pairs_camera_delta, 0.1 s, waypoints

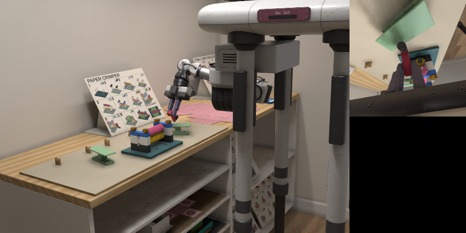R -14 -15 1794, -28 93 -23, 82 11 -56, 17. Base. Camera 1381, -4 -97 -23

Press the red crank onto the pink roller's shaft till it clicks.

position x=+5 y=+3 z=-23 rotation rx=-11.5 ry=-1.4 rz=+7.7 grip=-17 | base forward=+0 left=+0 turn_left=+0.0
